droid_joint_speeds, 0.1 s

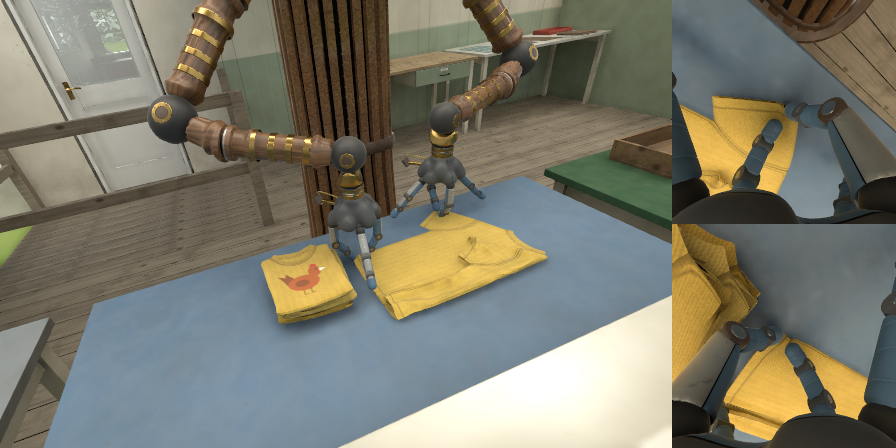R joints 73 47 -131 114 34 -80 -17, 405 -182 18, 0 0 -100, 18 98 0, 12, tips 0 -16 179, 144 0 159, 0 15 178, -145 0 159. L joints 77 42 -142 120 25 -85 62, 324 128 18, 0 0 -100, -99 14 0, 12, tips 0 15 178, 146 0 157, 0 -16 178, -144 0 159. Torso joints 550. Base. Camera 1093 -437 586, -81 24 -54, 35 93 -11

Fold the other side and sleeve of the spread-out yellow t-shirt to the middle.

[-0.02, -0.02, 0.01, -0.01, 0.00, -0.01, 0.01, 0.97, 0.000, 0.000, 0.000, 0.000, 0.000, 0.000, 0.000, -0.018, -0.001, 0.000, 0.000, 0.000, -0.02, -0.01, 0.03, -0.02, 0.01, 0.00, -0.02, 0.97, 0.000, -0.018, -0.001, 0.000, 0.000, 0.000, 0.000, 0.016, -0.001, 0.000, 0.000, 0.000, 0.000, 0.000, 0.000, 0.00]
